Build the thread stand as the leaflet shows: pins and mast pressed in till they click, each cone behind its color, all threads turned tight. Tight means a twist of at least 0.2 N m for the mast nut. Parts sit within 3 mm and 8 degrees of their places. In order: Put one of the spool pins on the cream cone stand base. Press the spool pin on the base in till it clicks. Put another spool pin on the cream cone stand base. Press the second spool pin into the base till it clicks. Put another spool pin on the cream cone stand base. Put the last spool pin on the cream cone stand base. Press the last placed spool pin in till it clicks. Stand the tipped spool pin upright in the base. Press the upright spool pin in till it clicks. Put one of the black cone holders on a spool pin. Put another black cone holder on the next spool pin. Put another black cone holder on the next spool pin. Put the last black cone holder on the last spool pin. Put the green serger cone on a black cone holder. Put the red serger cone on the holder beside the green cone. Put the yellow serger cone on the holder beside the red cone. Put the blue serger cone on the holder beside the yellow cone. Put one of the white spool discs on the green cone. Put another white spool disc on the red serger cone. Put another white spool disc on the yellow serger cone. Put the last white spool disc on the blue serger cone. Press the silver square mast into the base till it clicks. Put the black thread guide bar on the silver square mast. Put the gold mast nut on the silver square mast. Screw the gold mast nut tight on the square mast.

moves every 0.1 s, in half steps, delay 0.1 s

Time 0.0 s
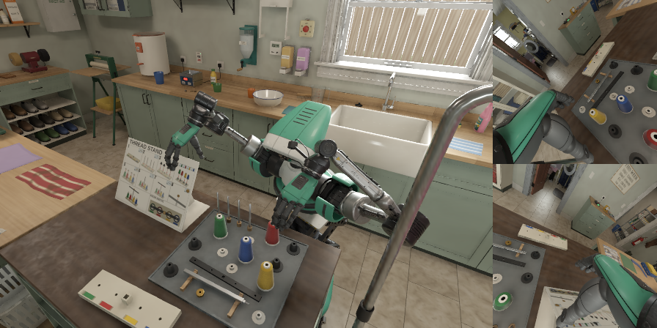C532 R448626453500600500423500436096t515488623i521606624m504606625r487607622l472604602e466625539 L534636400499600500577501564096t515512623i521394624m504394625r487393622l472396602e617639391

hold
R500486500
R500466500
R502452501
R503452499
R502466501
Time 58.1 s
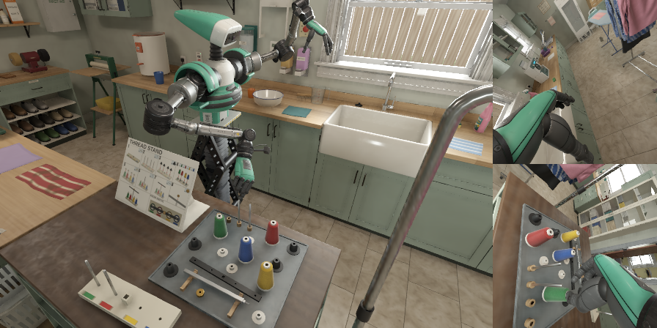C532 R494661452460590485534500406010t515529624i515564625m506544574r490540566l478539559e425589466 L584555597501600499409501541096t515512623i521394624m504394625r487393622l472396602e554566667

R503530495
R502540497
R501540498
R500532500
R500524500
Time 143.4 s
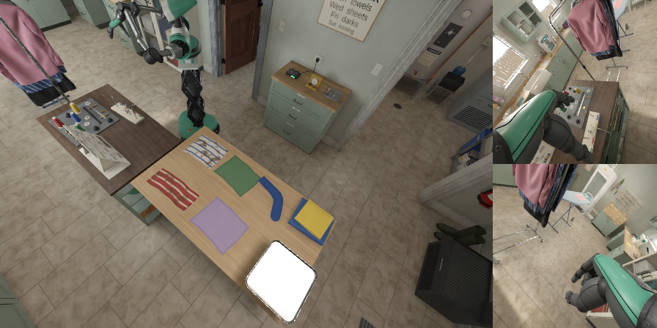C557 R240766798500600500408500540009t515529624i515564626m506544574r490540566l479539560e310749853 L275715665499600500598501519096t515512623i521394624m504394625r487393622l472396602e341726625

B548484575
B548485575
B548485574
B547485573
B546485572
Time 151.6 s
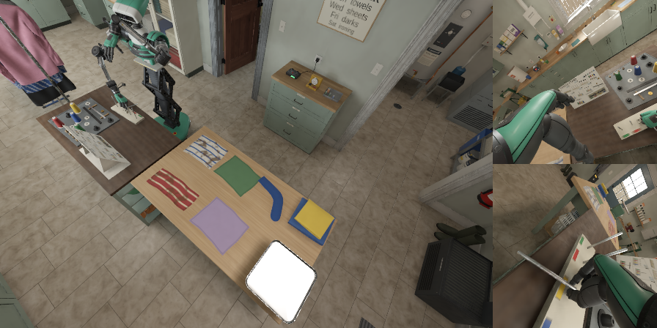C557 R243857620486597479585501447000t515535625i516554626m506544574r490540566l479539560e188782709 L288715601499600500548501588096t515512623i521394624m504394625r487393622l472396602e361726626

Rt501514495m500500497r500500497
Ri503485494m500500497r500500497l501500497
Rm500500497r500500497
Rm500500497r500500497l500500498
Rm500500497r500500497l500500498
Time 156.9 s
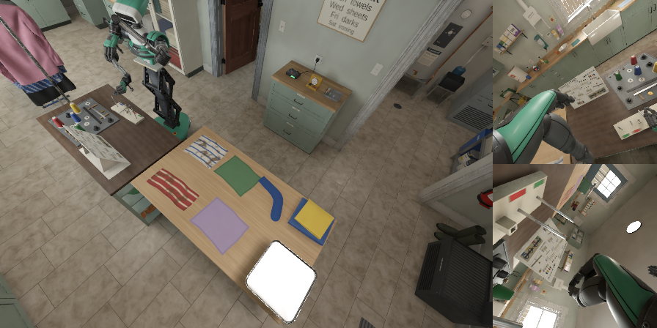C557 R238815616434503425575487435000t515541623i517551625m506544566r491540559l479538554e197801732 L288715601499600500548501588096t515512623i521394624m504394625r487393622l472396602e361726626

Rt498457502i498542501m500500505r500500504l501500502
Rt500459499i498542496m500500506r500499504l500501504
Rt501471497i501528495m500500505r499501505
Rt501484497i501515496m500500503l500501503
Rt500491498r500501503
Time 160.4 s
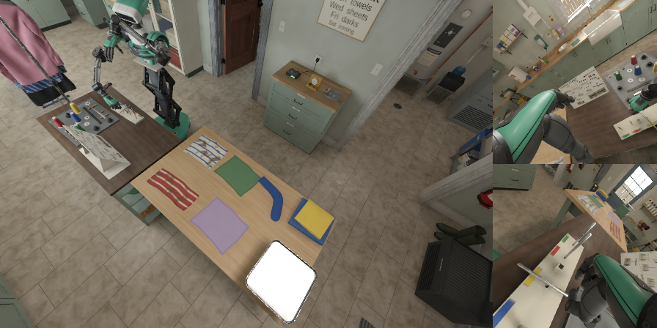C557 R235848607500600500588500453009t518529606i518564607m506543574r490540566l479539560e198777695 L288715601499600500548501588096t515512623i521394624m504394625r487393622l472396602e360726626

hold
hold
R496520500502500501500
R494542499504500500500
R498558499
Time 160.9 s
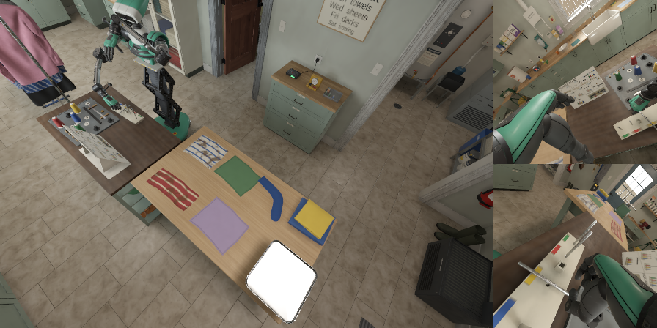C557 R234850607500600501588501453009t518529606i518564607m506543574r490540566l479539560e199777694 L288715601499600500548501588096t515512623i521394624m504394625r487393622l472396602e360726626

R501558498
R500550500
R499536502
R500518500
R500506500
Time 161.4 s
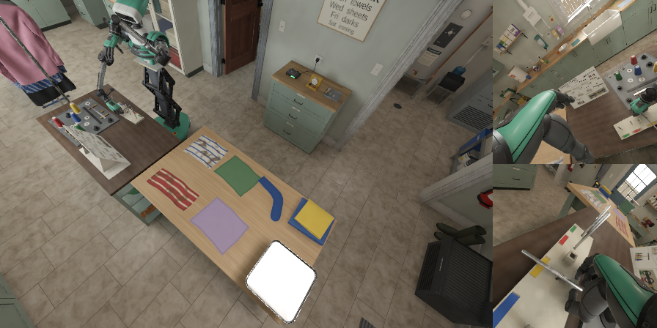C557 R234862607501600502588501453009t518529606i518564607m506543574r490540566l479539560e209781691 L288715601499600500548501588096t515512623i521394624m504394625r487393622l472396602e360726626

hold
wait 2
R500504500
Rt500500501i499501501
hold
Ri499501502
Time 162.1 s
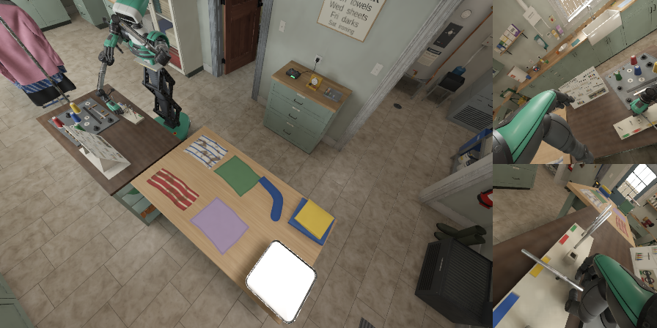C557 R234862607500600502588501453009t517530606i518564607m506543574r490540566l479539560e209781690 L288715601499600500548501588096t515512623i521394624m504394625r487393622l472396602e360726626

hold
Rt500502500i500498501
Rt500505500i500495501
hold
Ri501495500
Rt500502500i501495500
hold
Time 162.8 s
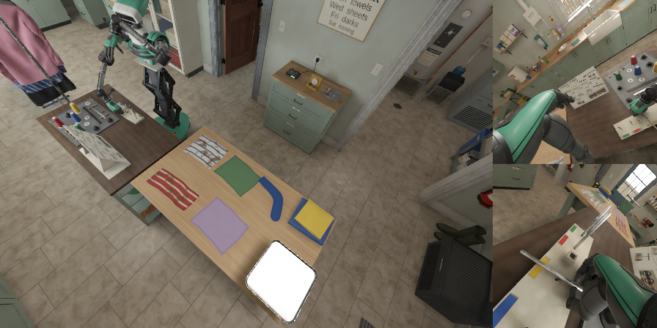C557 R235862606501600502588500453002t518534606i518559608m506543574r490540566l479539560e210781690 L288715601499600500548501588096t515512623i521394624m504394625r487393622l472396602e361726626

Rt500502500i500496501
Rt500502500i500496501
Rt500498500i499500500
Rt500500499i500499499m500500499r500500499l500500499
Rt501503498i501497498m500500497r500500497l501500497
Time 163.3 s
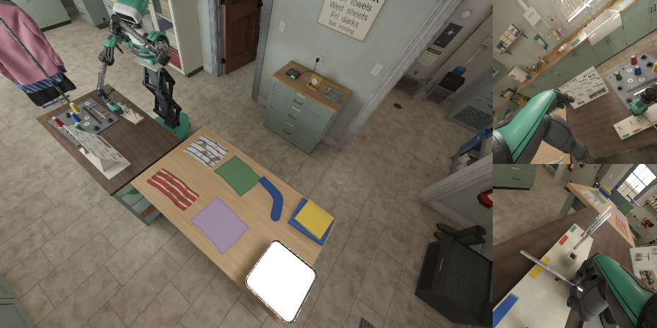C557 R235862606501600502588500453000t517535607i519554608m506543574r490540566l479539560e210781690 L288715601499600500548501588096t515512623i521394624m504394625r487393622l472396602e361726626

hold
Rt500504498m500500497r500500497l501501497
R496498503i500497499m500500497r500500497l501500497
R496494503t500504499m500500497r500500497
R499490502i500496499m500500497r500500497l500500498e487492503
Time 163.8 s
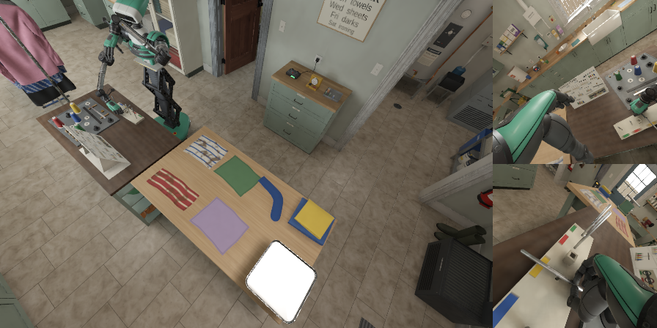C557 R234862607500600502588501453000t518536605i519554607m506543570r490540562l479540556e209781691 L288715601499600500548501588096t515512623i521394624m504394625r487393622l472396602e360726626

R503488499m500500497r500500497l500500498
hold
Rt500504498i501495497m500500497r500501498l500501498
hold
hold
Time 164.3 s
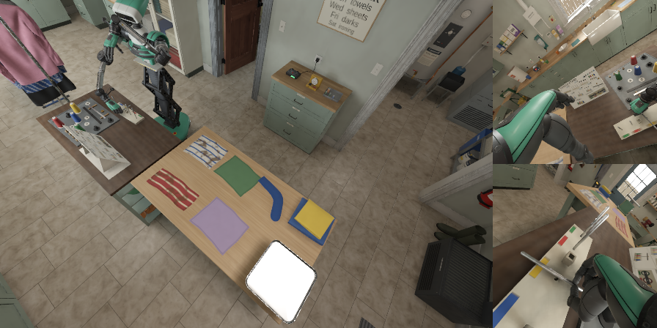C557 R234861607500600502588501453000t518536606i519554608m507543565r491540558l479540552e208780691 L288715601499600500548501588096t515512623i521394624m504394625r487393622l472396602e361726626

Rm500501499l501499501
hold
hold
hold
Rl501499501
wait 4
R499486502497500501500
R499472502496500503500
R499458502492502507500
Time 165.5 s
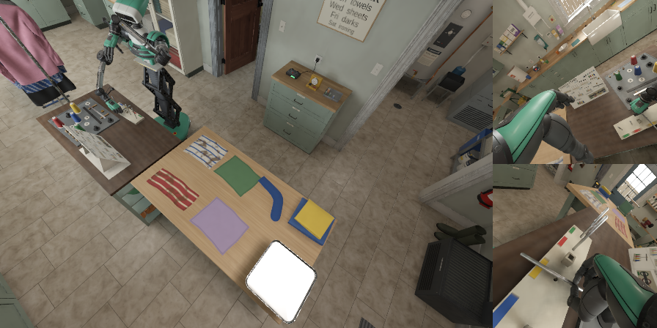C557 R234859607500600501588501453000t518536606i519554608m507544564r491541558l480538553e206780691 L288715601499600500548501588096t515512623i521394624m504394625r487393622l472396602e361726626

R502452505486502511500
R503450508479504514500
R505452512475504519500e437470535
R506456514471504521500
R508456515469504520500
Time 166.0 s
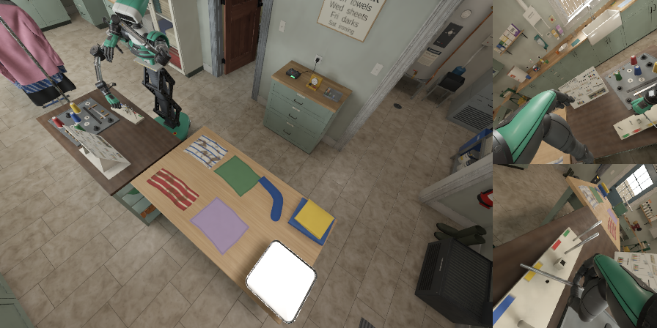C557 R234847608486598484586504450000t517536606i519554608m507544564r491541558l480538553e192776699 L288715601499600500548501588096t515512623i521394624m504394625r487393622l472396602e361726626

R509458513469506520500
R509460513471506521500
R507466513471504521500
R505470512471504521500
R505472512471506521500
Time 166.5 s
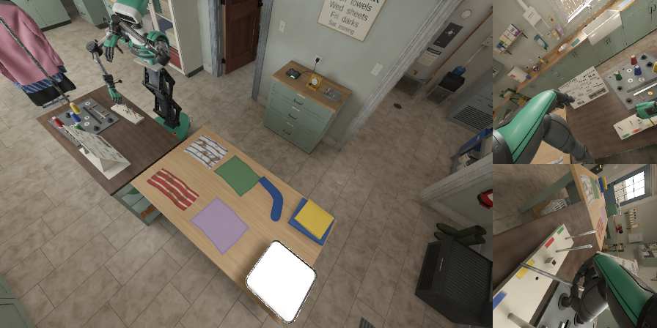C557 R235837610468586460583506445000t517536606i519554608m507544564r491541558l480538553e183772707 L288715601499600500548501588096t515512623i521394624m504394625r487393622l472396602e360726626

R505474512469506522500
R504478511469506522500
R504482509470506523500
R504484509469506525500
R504486509468504524500e512532520
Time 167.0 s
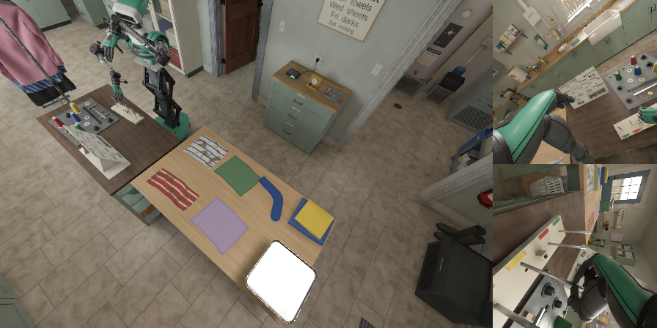C557 R236830612451565442579506439000t517536606i519554608m507544564r491541558l480538553e183780714 L288715601499600500548501588096t515512623i521394624m504394625r487393622l472396602e360726626

R504488511469504522500e512530520
R504492511470506523500e518532518
R506494510470506523500e520534517
R504496509468506524500e521532515
R503500508468506524500
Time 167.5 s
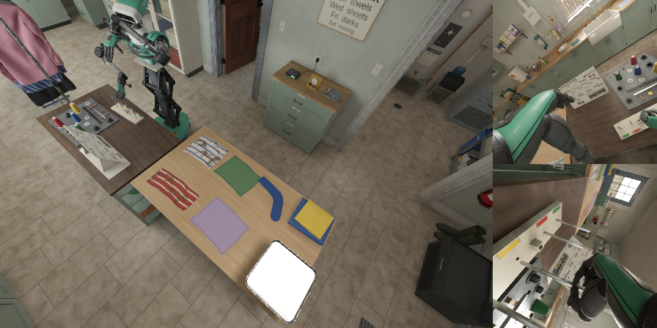C557 R237827614438536431575504434000t517536606i519554608m507544564r491541558l480538553e187788719 L288715601499600500548501588096t515512623i521394624m504394625r487393622l472396602e361726626

R502504505470506523500
R501506503474504520500
R502508501478502518500
R500504500486502511500
hold
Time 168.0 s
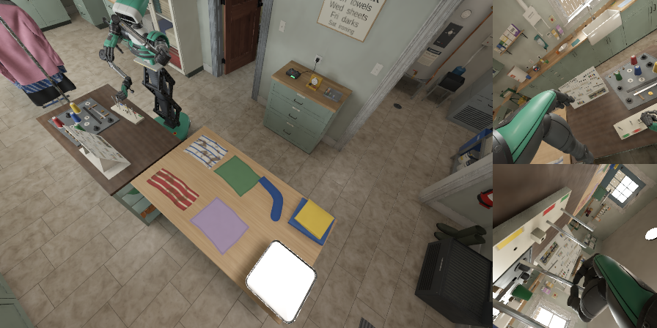C557 R237827615432508428573501431000t517536606i519554608m507544564r491541558l480538553e193794721 L288715601499600500548501588096t515512623i521394624m504394625r487393622l472396602e361726626

hold
R500500500
hold
R501502498506500492500
R501506498515500483500
R500506496520500479500
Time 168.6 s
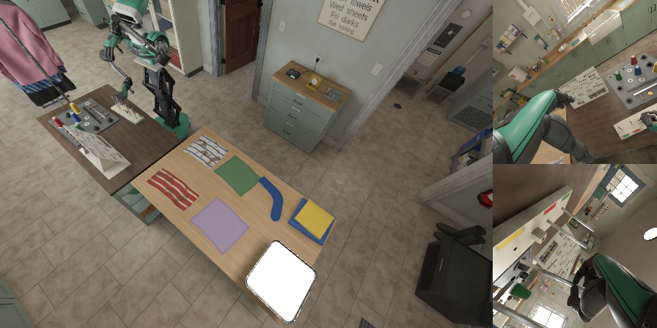C557 R237827615431509428572500431000t517536606i519554608m507544564r491541558l480538553e194795721 L288715601499600500548501588096t515512623i521394624m504394625r487393622l472396602e361726626

R500506496519500480500
R501502498511500488500
hold
hold
hold
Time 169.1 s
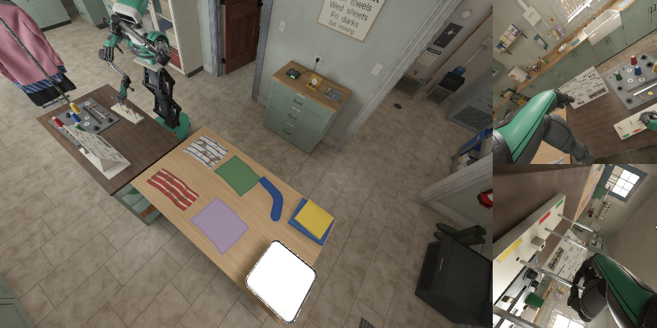C557 R237829614433526430572499431000t517536606i519554608m507544564r491541558l480538553e192794721 L288715601499600500548501588096t515512623i521394624m504394625r487393622l472396602e361726626

R498500499504500497500
R499502497504500496500
R499504497
hold
R500504500
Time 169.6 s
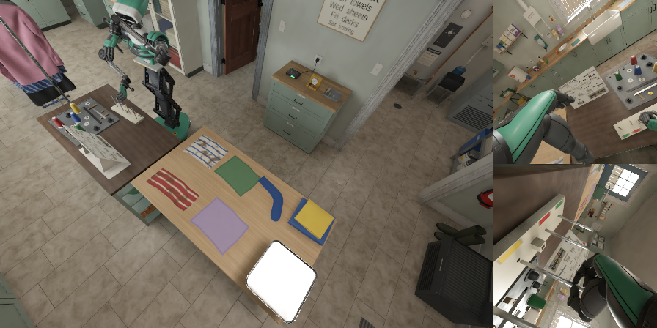C557 R237830614434529431572499431000t517536606i519554608m507544564r491541558l480538553e192794721 L288715601499600500548501588096t515512623i521394624m504394625r487393622l472396602e361726626

R500504500
R499506502
R500506500
R500506500
R502506501
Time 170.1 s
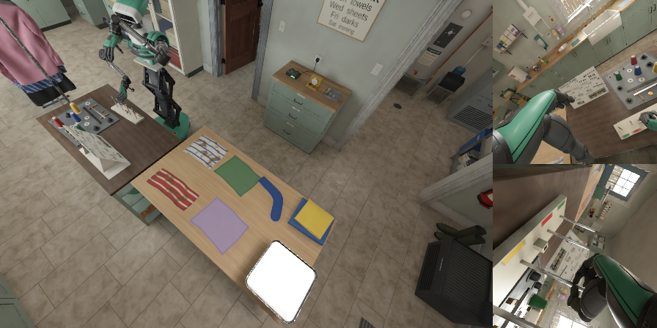C557 R237831614434529431572499431000t517536606i519554608m507544564r491541558l480538553e192794721 L288715601499600500548501588096t515512623i521394624m504394625r487393622l472396602e361726626

hold
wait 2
Rt501503499i501496498l500500501
Rt500501499i500499499
Rt500499500i500501500l501500500
Rt500498500l500500499
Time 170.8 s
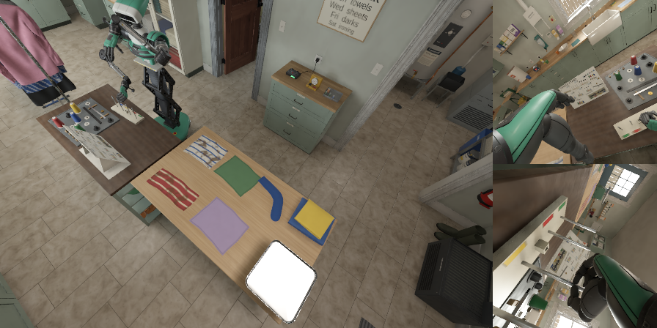C557 R237832614434529431572499431000t517536606i519554608m507544564r491541558l479538554e193794721 L288715601499600500548501588096t515512623i521394624m504394625r487393622l472396602e361726626

Rt500498500i500502500
Rt500496500i499506500m500500502r500500502l500500501
Rt500493501i499509500m500499506r500498503
Rt500495501i499508500m500500506r500500506l500501504
Rm500500506r499500504l500500503
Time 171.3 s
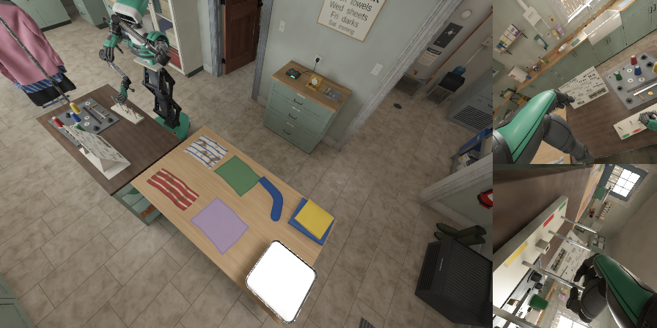C557 R237832614434529431572499431005t517532606i518560608m507544566r491540559l479538554e193794721 L288715601499600500548501588096t515512623i521394624m504394625r487393622l472396602e361726626

Rm500500505
Rr500500502l500500502
Rr500500502
Rr500500502
Rl500500501
Rr500500501
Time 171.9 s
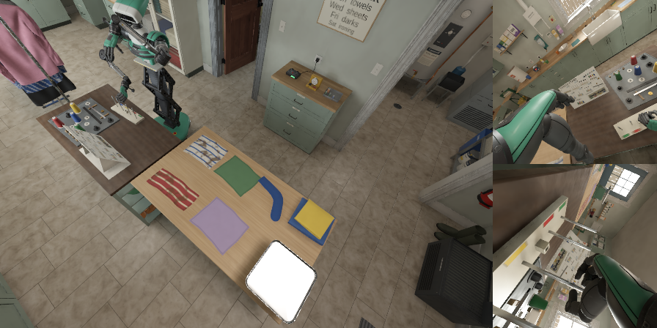C557 R237832614434529431572499431010t517529607i518565608m507544574r490540565l478539559e193794721 L288715601499600500548501588096t515512623i521394624m504394625r487393622l472396602e361726626

hold
R500498500
R500494500
R500480500
R500464500e486484493
R500448500
R500440500
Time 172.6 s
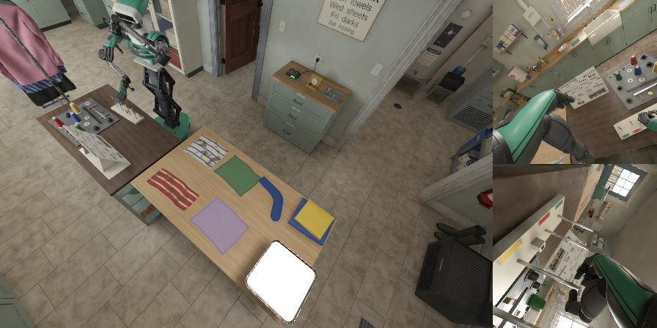C557 R237829614434529431572499431010t517529607i518565608m507544574r490540566l478539559e192793721 L288715601499600500548501588096t515512623i521394624m504394625r487393622l472396602e361726626

R499446502
R500458500
R500478500
R500492500
hold
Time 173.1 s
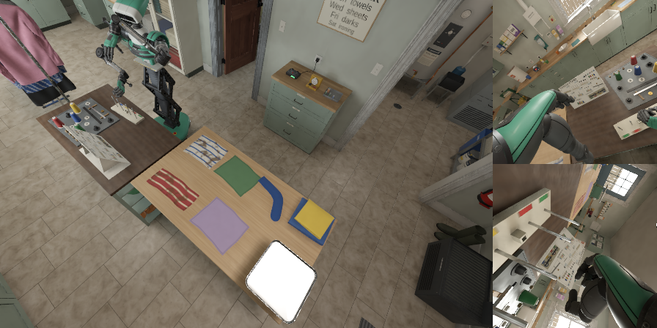C557 R237817614434529431572499431010t517529607i518565608m507544574r490540566l478539559e189790719 L288715601499600500548501588096t515512623i521394624m504394625r487393622l472396602e361726626

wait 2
Rt501498504i499504506
Rt501487514i497516515
Rt501475517i497531516
Rt499466512i499534508
Rt499473504
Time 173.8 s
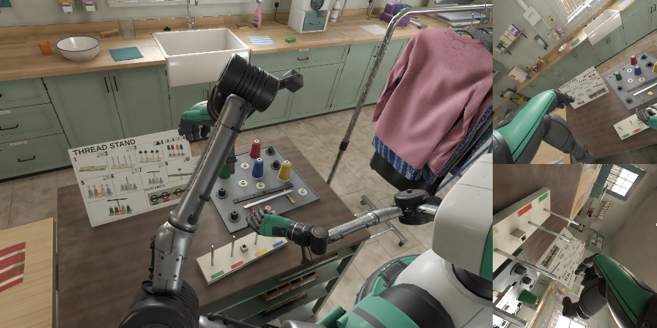C543 R529696400469529590405499468041t518510623i514590625m507544574r490540566l478539559e645668394 L494593361500600501556501417096t515512623i521394624m504394625r487393622l472396602e483605285

Rt497485499i501510498
Rt498493498
Ri500501500
hold
R500498500498500500500t500507501i500491502
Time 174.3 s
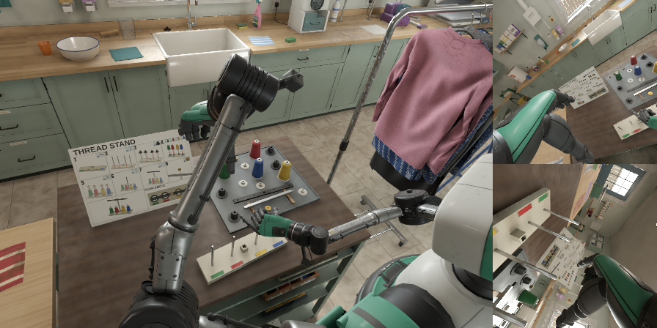C543 R529696400469529590405499468072t515488623i515606623m507544574r490540566l478539559e645668394 L494593361500600501556501417096t515512623i521394624m504394625r487393622l472396602e483605284

R502500500488498496500t500513502i500488502
R502504500478498490500t500516501i500489501
R504506498468498488500t500512500i500489500
R504506498464498486500t500510500i500489500
R504506498462498486500t500511500i500488500
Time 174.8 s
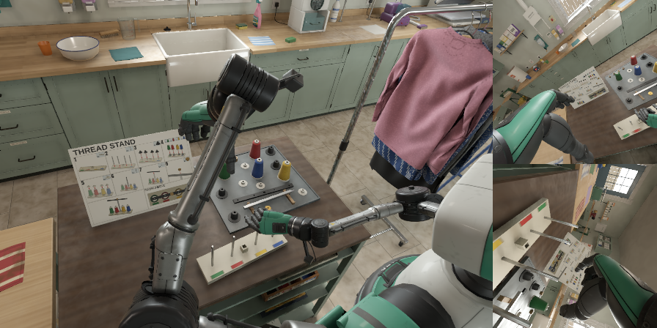C543 R529697400470546584406499467046t516505624i515589625m507544574r490540566l478539559e645666396 L494593361500600501556501417096t515512623i521394624m504394625r487393622l472396602e483605284

R502506500462500486500t500513500i500488500
R502508500462500486500t500511500i500488500
R502506500462498486500t500509500i500488500e496470520
R502506500462498486500t500508500i500488500
R504508502462498486500t500509500i500494500
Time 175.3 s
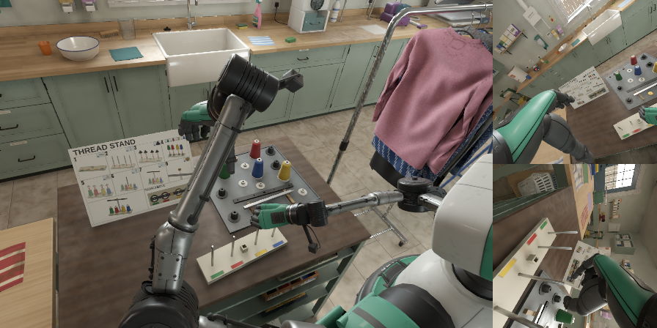C543 R530700399477574563406500466021t515521625i515570626m507544574r490540566l478539559e645660400 L494593361500600501556501417096t515512623i521394624m504394625r487393622l472396602e483605284

R502508500462498486500t500504500i500496500
R502508502464500486500t500504500
R502508500466500488500t500504499i501493499
R502508500472498490500t500502500i500499500
R500504500484498494500
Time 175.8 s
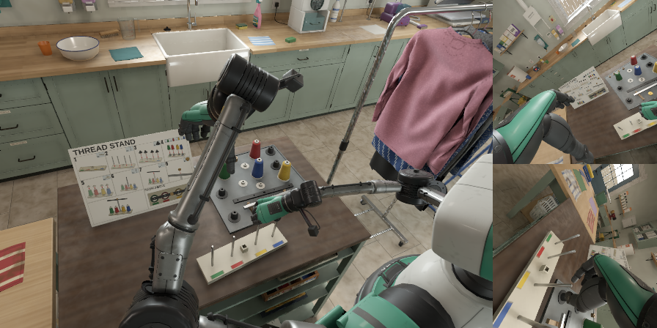C543 R531704398487592537406500465009t516529624i516562625m507544574r490540566l478539559e643655403 L494593361500600501556501417096t515512623i521394624m504394625r487393622l472396602e483605285

R500500500494500498500
hold
R502500500
hold
hold
R498516506
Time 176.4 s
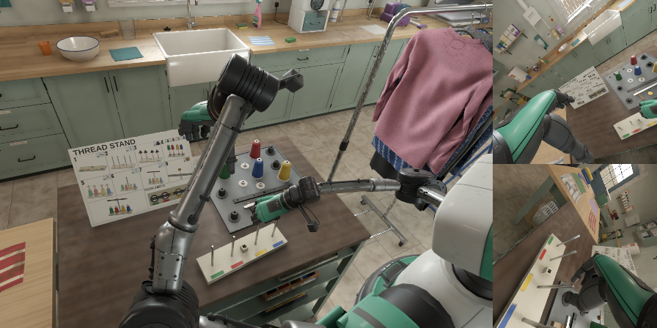C543 R531704398488594532406500465010t515529625i515564626m507544574r490540566l478539559e642654404 L494593361500600501556501417096t515512623i521394624m504394625r487393622l472396602e483605285

R498532510
R498540506
R498534502
R500532498
R500530498
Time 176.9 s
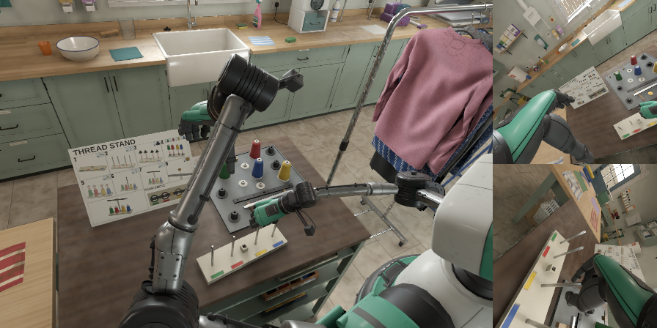C543 R531712399488594532406500465010t515529625i515564626m507544573r490540566l478539559e642656402 L494593361500600501556501417096t515512623i521394624m504394625r487393622l472396602e483605285

R502532496m499500502
R504534496
R504532498
hold
Rm500501505
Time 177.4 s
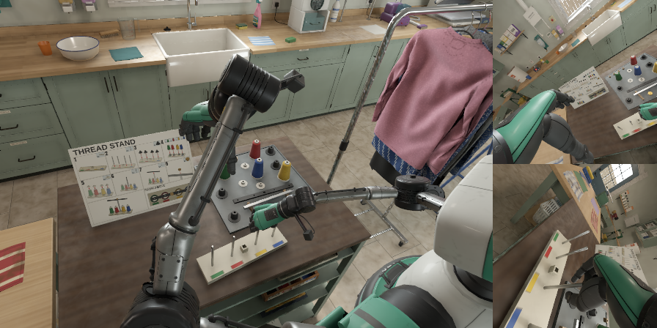C543 R530715398486594533406499465010t515529625i515564626m506543569r490540566l478539559e641659401 L494593360500600501556501417096t515512623i521394624m504394625r487393622l472396602e483605284

hold
Rm500501506
R506522504m500500507
Rm500500508 L494500500
R506516504 L478500488e498498476
R506510504m500501509 L458502474e498494452
R504504502m500501510 L434502456e500494430
R502498502m500501510 L418502443e500506426
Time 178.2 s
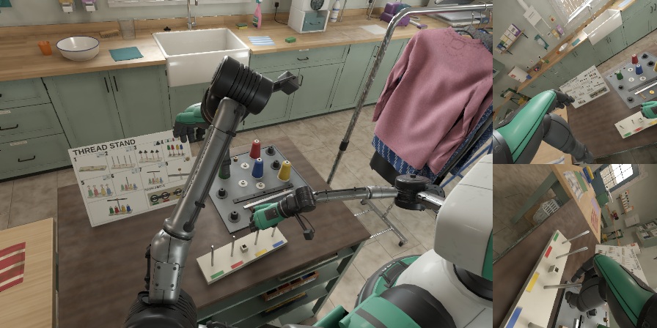C543 R530714398487594532406499465010t515529625i515564626m506543571r490540566l478539559e641658401 L490593358500600501556501417096t515512623i521394624m504394625r487393622l472396602e482604280

R502484500m499501509 L410500435e500518436
R502468500 L408500435e502516446
R500452500m500501500 L408502437e504514452
R500442502m500501496 L410500435500500500500e506512456
R502438500m500501495 L412498433e506508464
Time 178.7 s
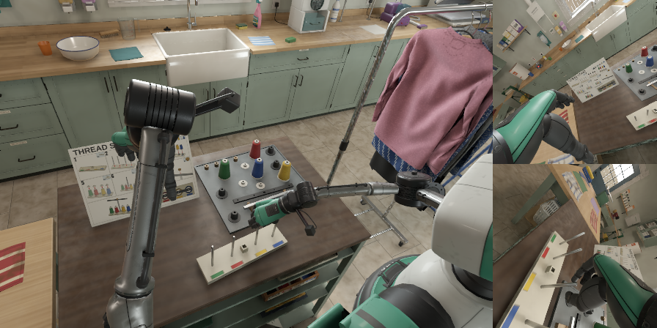C543 R531710398488594532406500465010t515529625i515564626m506544582r490540566l478539559e642656403 L470594343500600501556501417096t515512623i521394624m504394625r487393622l472396602e483607264

R502438500m500500496 L412498433
R500446498 L414500435
R500458500m500499498e498476510 L418502441
R500478500 L432500452
L452500466
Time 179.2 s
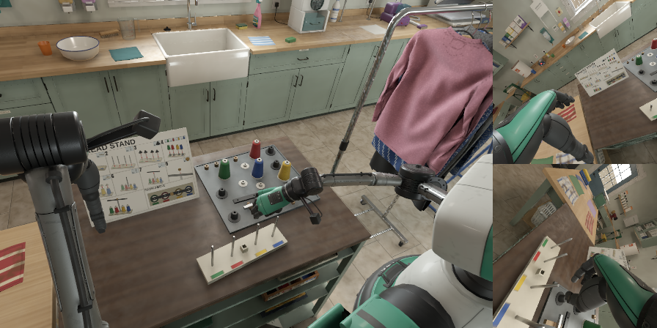C543 R531694398488594532406500465010t515529625i515564626m506545576r490540566l478539559e642650405 L445594325500600501556501417096t515512623i521394624m504394625r487393622l472396602e484609257

R500500500m500499499 L476500482
hold
hold
hold
R500498500
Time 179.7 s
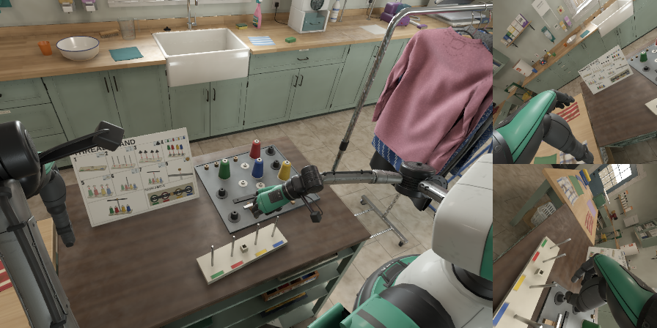C543 R531693399488594532406500465010t515529625i515564626m506544575r490540566l478539559e642649406 L439594320500600501556501417096t515512623i521394624m504394625r487393622l472396602e484609256

hold
hold
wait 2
B503500501
B510500502
B518501504
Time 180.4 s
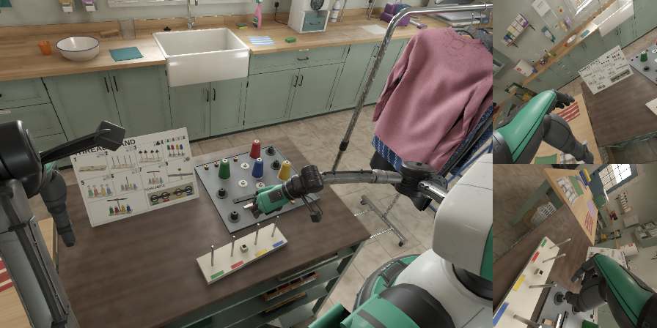C543 R531693399488594532406500465010t515529625i515564626m506544575r490540566l478539559e641649406 L439594320500600501556501417096t515512623i521394624m504394625r487393622l472396602e484609257

R496502506 B521501504
B517501503
B509500501
hold
hold
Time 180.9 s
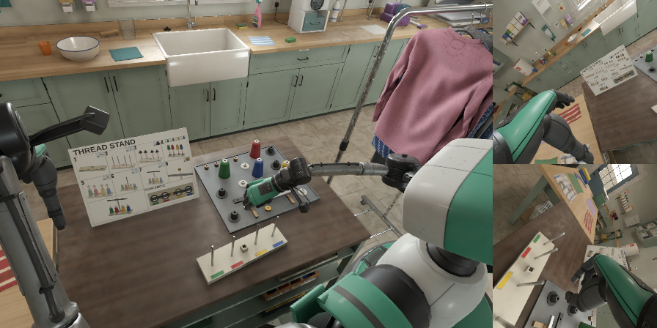C543 R524694406488594532407500464010t515529625i515564626m506544575r490540566l478539559e636649413 L432595327500600500557500418096t515512623i521394624m504394625r487393622l472396602e480609262

hold
hold
hold
R494504506
hold
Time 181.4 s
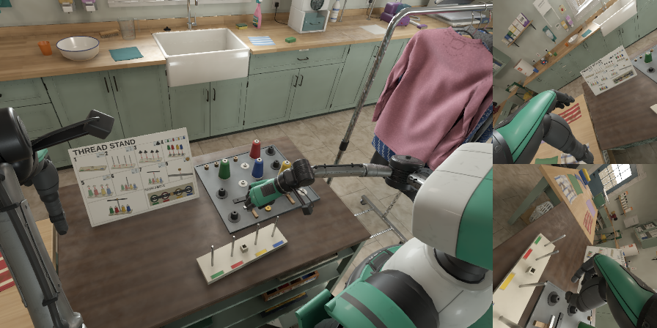C543 R525693404488594532407500464010t515529625i515564626m506544575r490540566l478539559e636649413 L434594325500600501557501418096t515512623i521394624m504394625r487393622l472396602e480609262

hold
hold
hold
hold
L498504504
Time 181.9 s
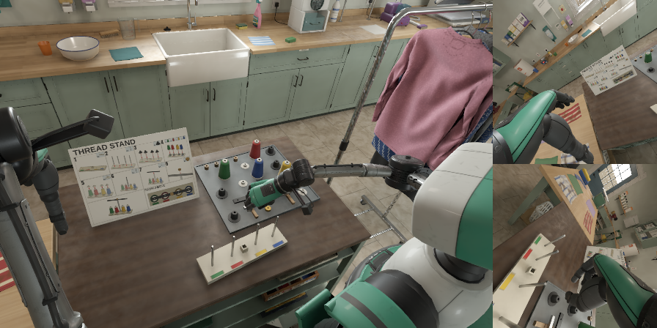C543 R525693404488594532407500464010t515529625i515564626m506544575r490540566l478539559e636649413 L434594325500600501557501418096t515512623i521394624m504394625r487393622l472396602e480609262

Re500504502 L498508504e498510504
L500510500e496514508
R502498498e500510502 L502512498e496520508
Re498510504 L502512498e498520506
Re498512504 L500518500e498522506
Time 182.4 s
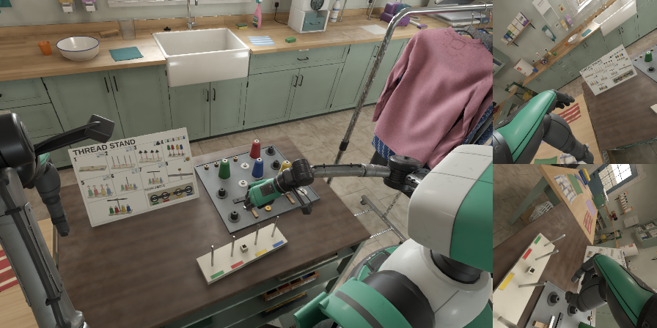C543 R525693404488594532407500464010t515529625i515564626m506544575r490540566l478539559e635650413 L434596325500600501557501418096t515512623i521394624m504394625r487393622l472396602e479612262

Re498516504 L500522500e498526506
Re498514504 L500522502e498528506
Re496518506 L500528500e498532506
Re496518508 L500530500e496536508
Re496522508 L500532500e496538508
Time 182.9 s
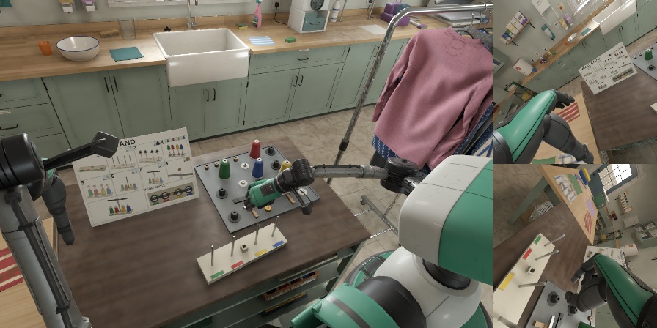C543 R525693404488594532407500464010t515529625i515564626m506544575r490540566l478539559e635654414 L433603325500600501557501418096t515512623i521394624m504394625r487393622l472396602e479619263

R500494500e494522508 L500532500e496538508
Re494524508 L500536500e496542508
Re494526508 L502540500e496546508
Re492526508 L502540500e496546508
Re492526510 L500542500e496546506
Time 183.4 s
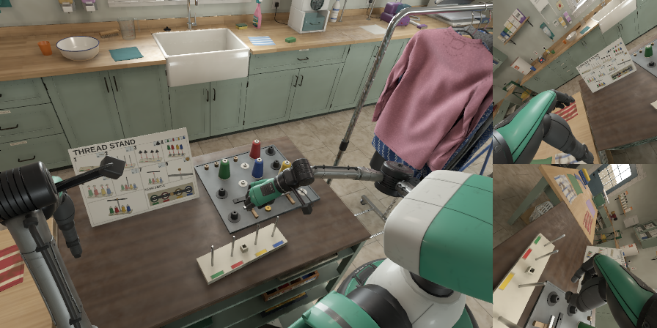C543 R525693404488594532407500464010t515529625i515564626m506544575r490540566l478539559e634660416 L434613325500600501557501418096t515512623i521394624m504394625r487393622l472396602e478630265

Re492528510 L500544500e496548508
R502498500e490528510 L500544500e496548506
Re490526510 L500546502e496548504
Re490526510 L500548500e496550502
Re488526510 L500546500e496548504
